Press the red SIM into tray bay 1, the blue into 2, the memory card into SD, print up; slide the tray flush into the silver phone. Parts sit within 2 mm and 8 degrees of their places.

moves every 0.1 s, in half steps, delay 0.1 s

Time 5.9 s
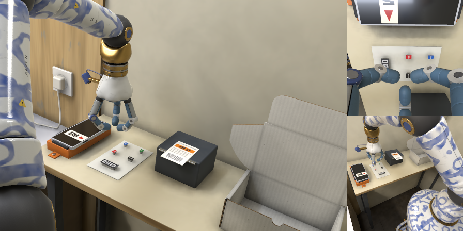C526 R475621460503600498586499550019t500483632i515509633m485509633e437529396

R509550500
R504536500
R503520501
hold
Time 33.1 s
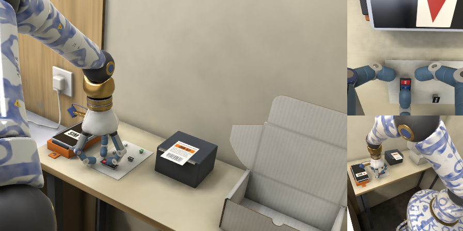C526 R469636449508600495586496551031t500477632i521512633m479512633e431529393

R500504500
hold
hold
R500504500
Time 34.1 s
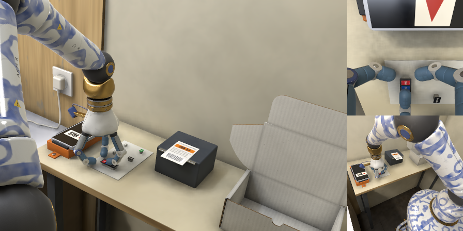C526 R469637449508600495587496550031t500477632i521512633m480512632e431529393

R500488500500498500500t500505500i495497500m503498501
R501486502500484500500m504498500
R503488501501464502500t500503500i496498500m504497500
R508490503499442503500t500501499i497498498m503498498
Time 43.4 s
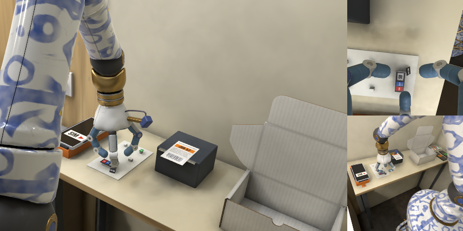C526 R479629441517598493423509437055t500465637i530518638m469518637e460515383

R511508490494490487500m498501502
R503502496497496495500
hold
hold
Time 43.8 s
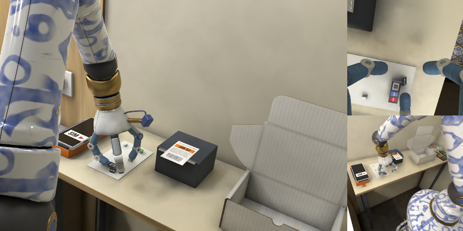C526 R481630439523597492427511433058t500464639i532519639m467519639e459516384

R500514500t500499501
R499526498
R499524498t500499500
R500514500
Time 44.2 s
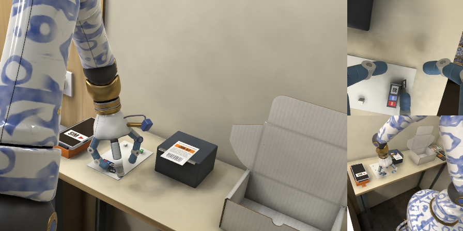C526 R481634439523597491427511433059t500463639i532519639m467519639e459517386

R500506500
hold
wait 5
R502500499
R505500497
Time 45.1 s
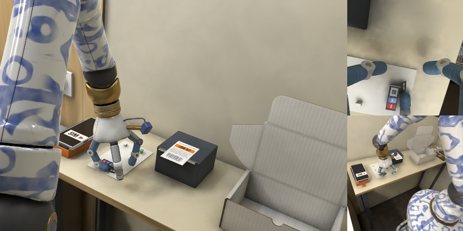C526 R481634439523597492427511433059t500462639i532519639m468519639e459517386

R506500495m499500500
R508500494
R508500494
R508500494
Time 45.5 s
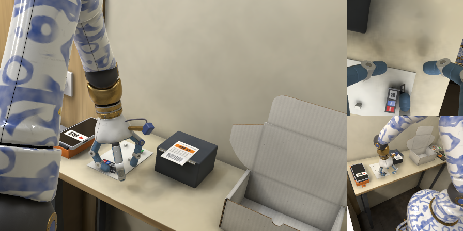C526 R482634438523597492427511433060t500462639i532519639m467519639e459517385

R506500495
R506500495m501501500
R506500495
R508500494
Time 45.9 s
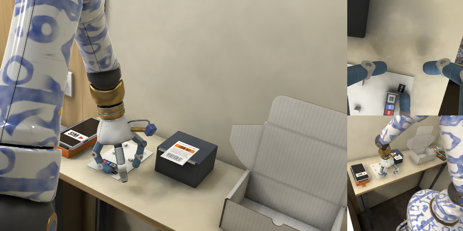C526 R483634437523597492427511433060t500462639i532519639m467519639e460516385

R508500494
R506500495
R505500496
Rm501499500
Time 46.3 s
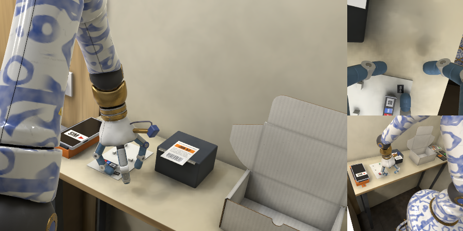C526 R485634436523597492427511433059t500462639i532519639m467519639e460516384

R502500499
hold
hold
hold
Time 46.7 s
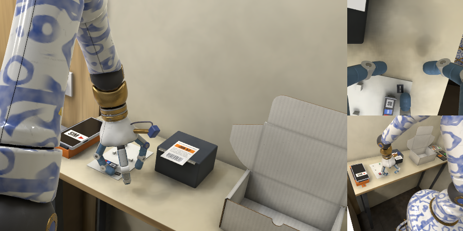C526 R485634436523597492427511433059t500462639i532519639m468519639e461516384

R498498501m499500500
R496496502
R496492502
R498488501
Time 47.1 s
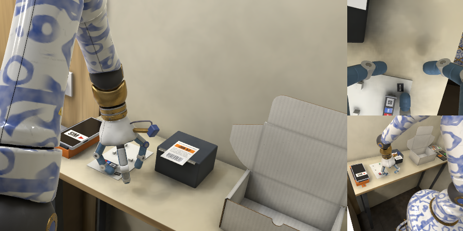C526 R484634436523597491427511433059t500462639i532519639m467519639e460516384

R500480500
R500474500
R500480500
hold
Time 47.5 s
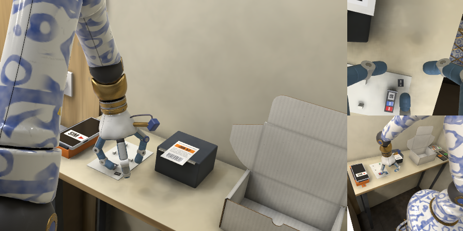C526 R484629436523597492427511433059t500462639i532519639m467519639e460514382

hold
hold
R494500505503498505500t500502498i498498497m503499497
R486500509504494513500t500509494i493496494m508496494
R480512514507490523500t500512494i490494494m510494494
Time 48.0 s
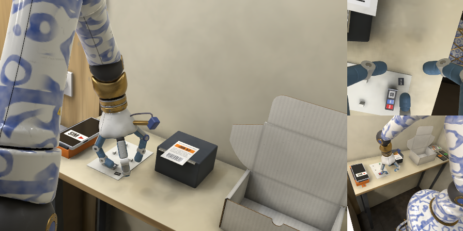C526 R483629437520598493427510432055t500464638i531518637m469518637e462514381

R477524516507488528500i491495497m509494497
R482528513508490525500i492495499m508495499
R488522508507492519500t500502500i495497500
R495512503503496512500t500502500i495497500m505497500
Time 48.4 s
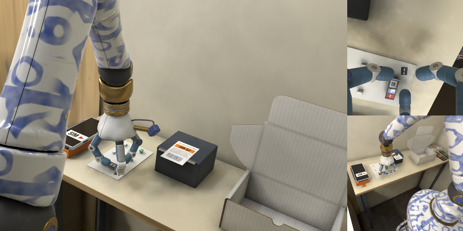C526 R479634440504600498432501427032t500475633i520511633m480511633e468515382

R498504501t500503500i495498500m505498500
Rt500506500i496498500
hold
R500500500t500504500
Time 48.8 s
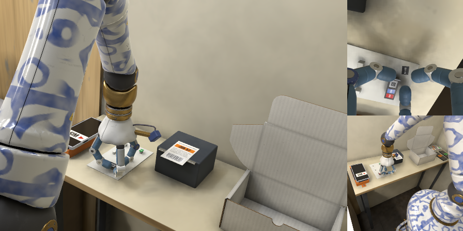C526 R478635440500600499433499426021t500479633i515509633m485509633e469516383

R500502500t500501499i497498498m503498498
R500508500t500501500i500499500m500499500
R499514498t500502499i497498498m503498498
R499514498t500502501i501501501m499501501
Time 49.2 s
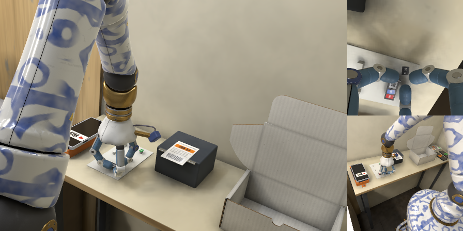C526 R478636440500600499433500426017t500482632i513507632m487508632e469516384

R500510500
Rm498501501
hold
hold
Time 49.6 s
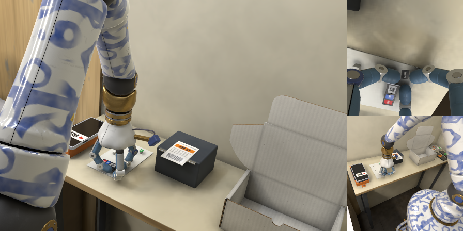C526 R478638440500600499433499426017t500484633i514508633m486508633e470517384

R499502498
hold
R500502500
hold
hold
Rt500499500
hold
R500502500
Ri501500500
hold
R500502500
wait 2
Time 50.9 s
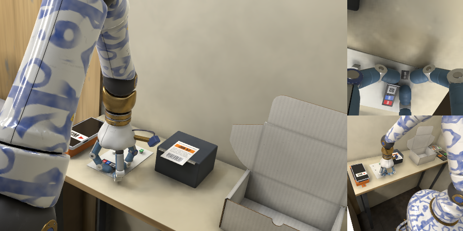C526 R478638440500600499433500426017t500483632i514508632m486508632e470517385

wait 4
Ri499500500m501500500
Rt500502499i497498499m503498499
hold
hold
Rt500502500
Ri499499499m501499499
hold
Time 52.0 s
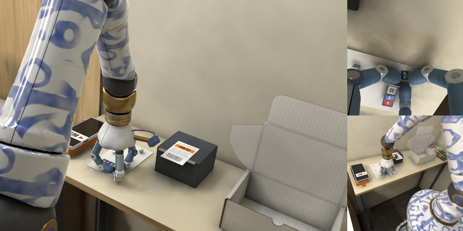C526 R478639440500600499433500426012t500485632i512507632m489506631e470517385

Ri498499499
Rm501500500
hold
hold
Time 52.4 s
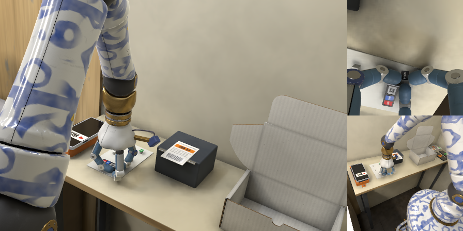C526 R478639440500600499433500426011t500485632i511507632m489506631e470517385

hold
R500502500
hold
hold
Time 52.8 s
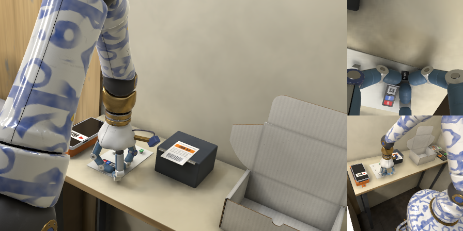C526 R478639440500600499433500426011t500485632i511508632m490506631e470517385

R499498498
R499492498t500502499i499497499
R500488500
R501488502
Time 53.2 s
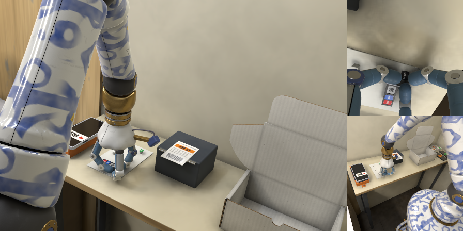C526 R478638440500600499433500426011t500485632i511507632m490506631e469517384

hold
R500498500
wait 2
R500494500
R500490500
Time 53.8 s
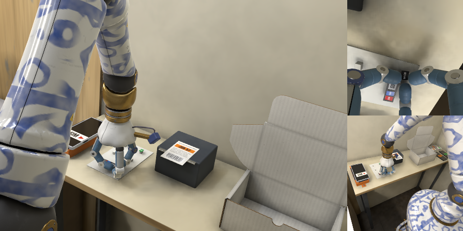C526 R478636440500600499433499426011t500485632i511507632m490506631e469516383

R500490500
R501494502
R504494509501502502500
R509492518502506504500
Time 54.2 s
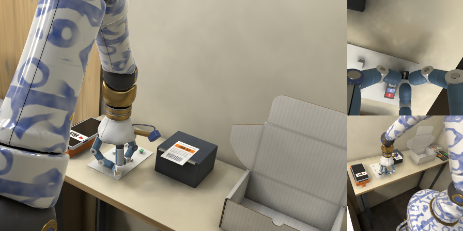C526 R478635440500600499433499426011t500485632i511507632m490506631e470516383

R516492532502512504500
R521496543502516504500
R522500549504516505500
R522504549504516505500
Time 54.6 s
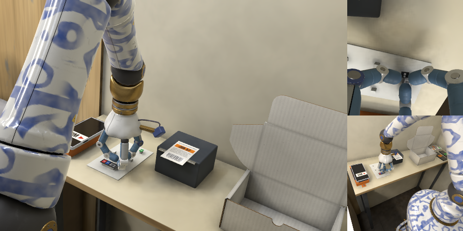C526 R481634448497600501426498433011t500485632i511507632m490506631e472519387

R518506538504514503500
R512508525502510504500
R506506513
hold
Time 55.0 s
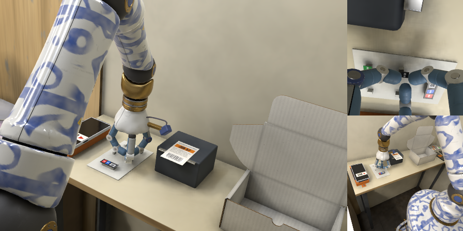C526 R484635455495600503421497439011t500485632i511507632m490506631e475523390

R500500500502500499500
hold
R500500500
hold
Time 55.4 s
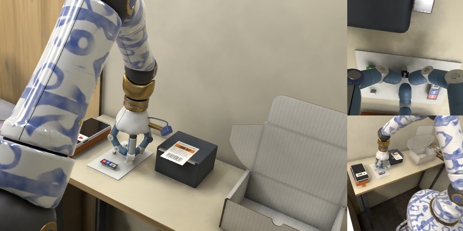C526 R485635455495600503421498439011t500485632i511507632m490506631e475523390

R500502500
R500504500
R500504500
R498504501
hold
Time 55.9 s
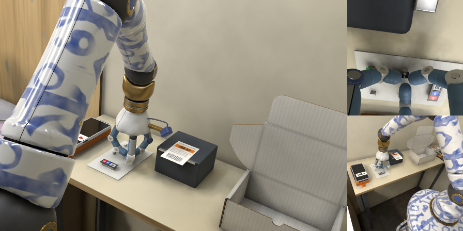C526 R484636456495600503421498439011t500485632i511507632m490506631e475523391

R500502500
Rt500500501i501501501m499501501
Rm499501502
hold
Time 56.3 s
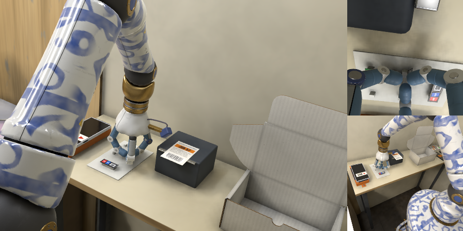C526 R484636456495600503421498439010t500487632i511506632m489507632e475523391

Rm499500501
hold
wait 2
R500496500
R500494500t500497500i503502501m497502500
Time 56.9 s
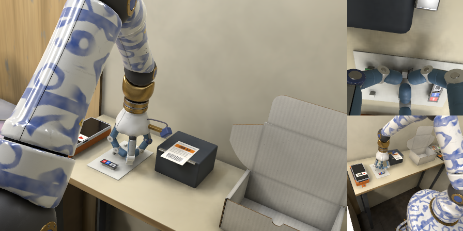C526 R484636456495600503421498439011t500487632i512506632m488507633e475523391

R501488497t500491500i507505501m493504500
R500484496t500486501i512507500m488507500
R503478488t500487500i512507500m488507500
R505476482t500492500
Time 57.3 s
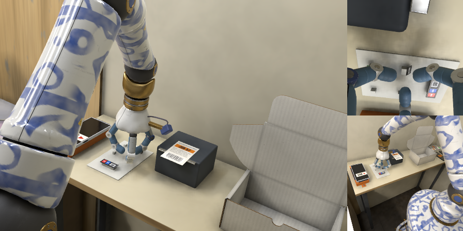C526 R485633454495600503421498439036t500473633i522513633m478513633e474521389

R505482487
hold
hold
hold
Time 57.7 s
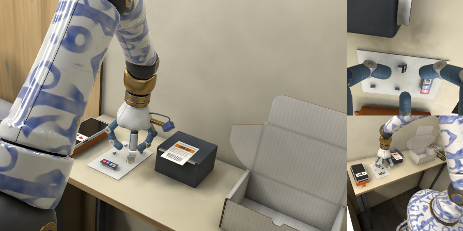C526 R485631453495600503421498439045t500470633i526515633m474515633e474520387

R500494500
R500490500
R500492500
R500496500499500498500t500498500i502501500m498501500
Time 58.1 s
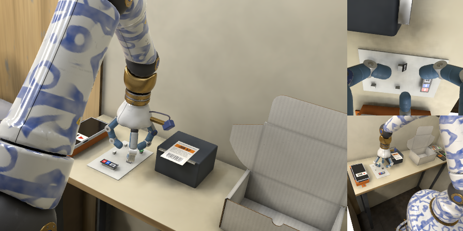C526 R485629453495600503421498439045t500470633i526515633m474515633e474519386

R502494499497496493500t500495504i506503506m494504506
R505492497492494484500t500494505i506503506
R512496497489490472500t500496505
R515504495486486467500
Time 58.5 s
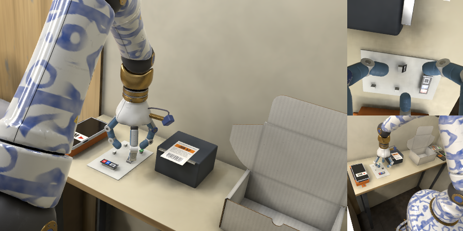C526 R487628452506600498423503436058t500464638i532518638m468519638e470520388

R513508496488488470500t500499501
R510510497490492476500
hold
R500502500497498495500t500499500
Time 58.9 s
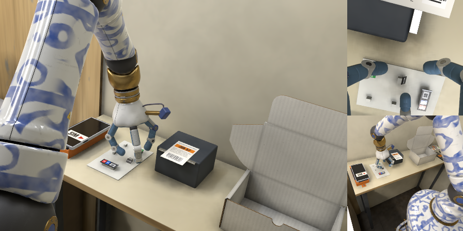C526 R489630452523597493429511430059t500463639i533519639m468519639e465522391

hold
hold
R500512500
R500524500
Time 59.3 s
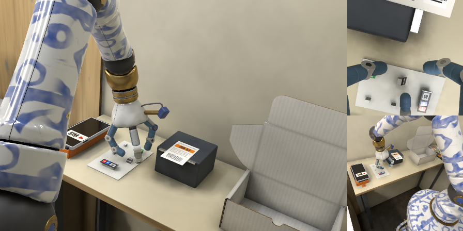C526 R489631451523597492429511430059t500463639i533519639m468519639e464522392

R500524500
R502514499
R502506499
hold
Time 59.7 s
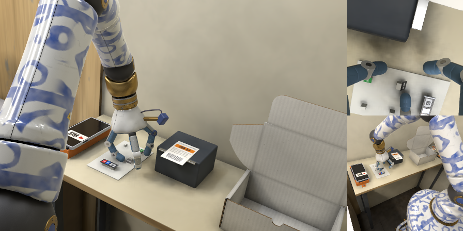C526 R490635451523597492429511430059t500463639i533519639m468519639e464524393

hold
R500500500
Rm499499501
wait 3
R504500498
R507500497
R509500496
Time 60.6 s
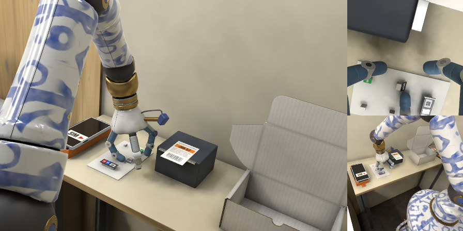C526 R490634451523597492429511430059t500463639i533519639m467518639e465523393

R509500496
R506500495
R506500495
R508500494
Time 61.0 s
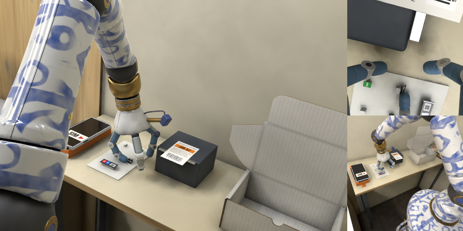C526 R492634450523597492429511430059t500463639i533519639m467518639e465523392

R509500496m500501500
R509500496
R509500496
R509500496
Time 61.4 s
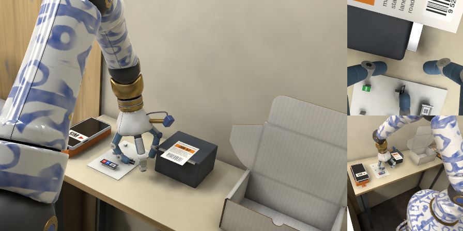C526 R493634449523597492429511430060t500463639i533519639m467519639e466523392

R507500497
hold
R501500497
hold
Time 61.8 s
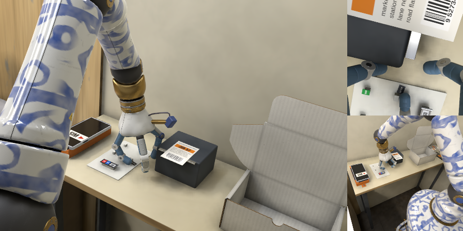C526 R494634449523597492429511430060t500463639i533519639m467519639e467522392

Rm501501500
hold
hold
hold
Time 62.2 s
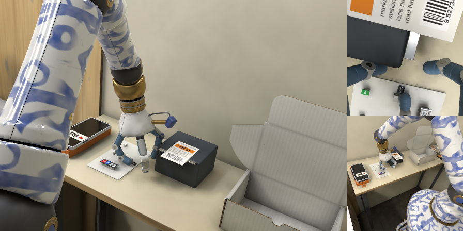C526 R494634449523597492429511430059t500463639i533519639m467519639e467522392

R498498501
R495496504
R497494504
R498490501m500499500
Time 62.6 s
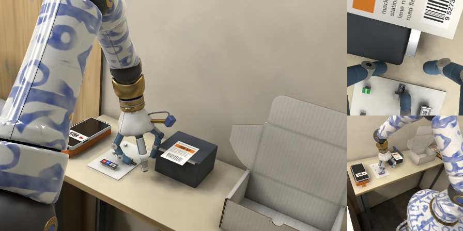C526 R494634449523597492429511430059t500463639i533519639m468520639e466522392

R500478500
R500472500
R500480500
hold
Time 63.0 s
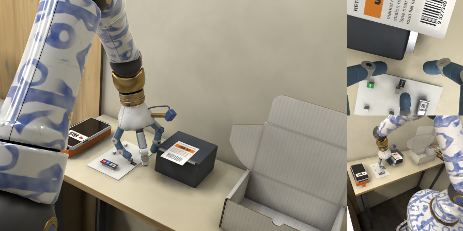C526 R494629449523597492429511430059t500463639i533519639m468519639e466521390

hold
hold
R500494500
R500490500
R499492498
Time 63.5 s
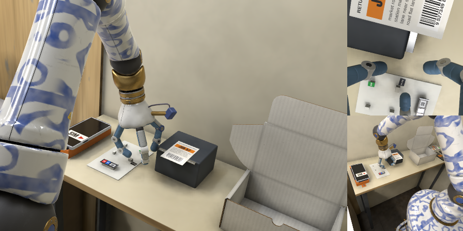C526 R494628449523597492429511430059t500463639i533519639m468519639e466520389

R499496498500502500500
R500496500500514500500
R498496501500530500500
R495496498500550500500
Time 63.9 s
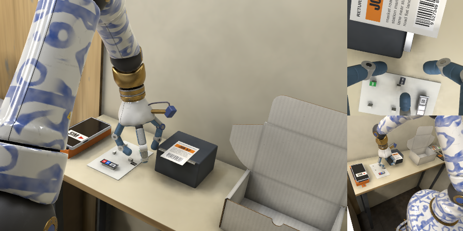C526 R493627449522597490422511438059t500463639i533519639m468519639e466521390

R492496497497562499500
R488498499497570499500
R488502499497570499500
R491502495497570499500
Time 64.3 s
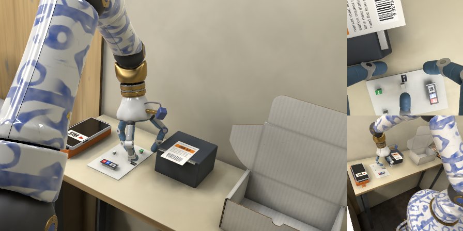C526 R490627449516597479403512481059t500463639i533519639m468519639e465524394

R494502492498572501500t500499501
R495504489498574501500e498516514
R495506489498574501500
R495508489498574501500t500495501
